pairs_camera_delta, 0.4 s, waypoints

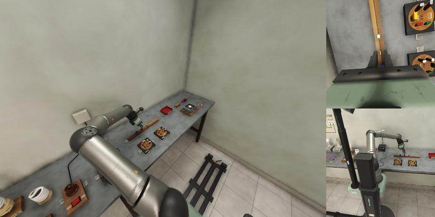R -190 145 922, 27 60 75, 68 43 -59, 18. Base. Camera 1523, 0 -81 -58

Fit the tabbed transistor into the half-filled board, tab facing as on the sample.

position x=+0 y=+15 z=+11 rotation rx=+0.0 ry=-2.9 rz=-2.1 grip=-3 | base forward=+0 left=+0 turn_left=+0.0
